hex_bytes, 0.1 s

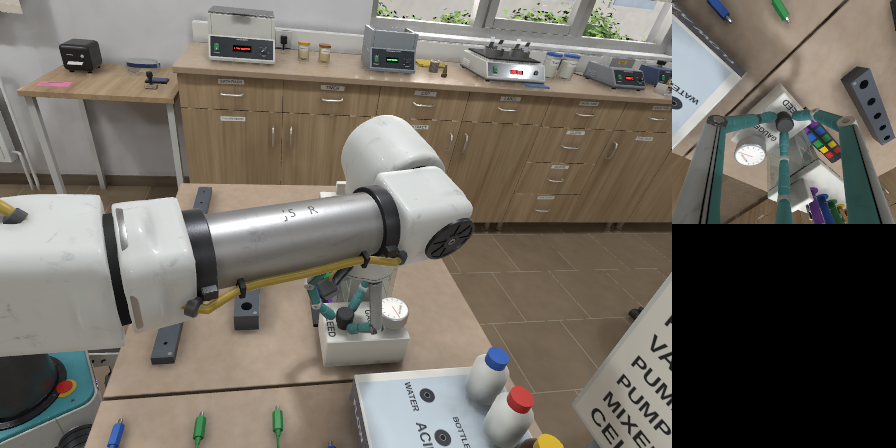R 59 442 415, -3 97 23, -45 -22 86, 28, tips 0 -19 198, 18 11 199, -18 10 200. Base. Camera 526, 6 55 83, 100 -10 0

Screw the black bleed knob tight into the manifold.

8008008007EF80B55CD208007EF8028008008007F1808800800800800
